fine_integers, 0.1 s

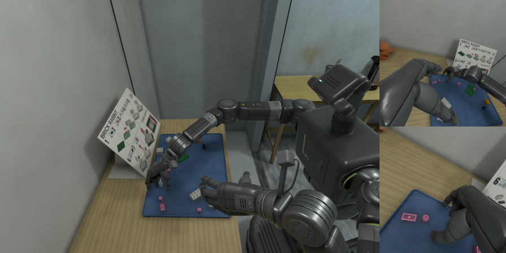R 727 -27 55, 2 26 -97, 100 -10 0, 38, tips 15 9 124, 15 81 126, 6 43 74, -10 40 66, -22 39 60. L 501 167 336, 0 -84 -54, -100 -3 4, 96, tips 15 12 123, 21 -106 124, 4 -106 125, -13 -107 122, -28 -104 102. Camera 597 504 789, -3 -78 -62, -99 8 -6
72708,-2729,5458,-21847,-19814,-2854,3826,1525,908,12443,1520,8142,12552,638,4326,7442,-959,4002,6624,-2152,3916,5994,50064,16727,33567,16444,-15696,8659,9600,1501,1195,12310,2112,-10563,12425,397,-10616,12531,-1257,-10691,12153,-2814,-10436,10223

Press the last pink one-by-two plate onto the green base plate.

72517,-1759,5448,-21120,-19997,-3147,2239,1528,1957,12431,1520,6942,12552,639,4331,7368,-959,4003,6631,-2138,3918,6005,50062,16734,33568,16446,-15711,8664,9600,1501,1194,12310,2112,-10562,12425,397,-10616,12531,-1257,-10691,12154,-2815,-10435,10223
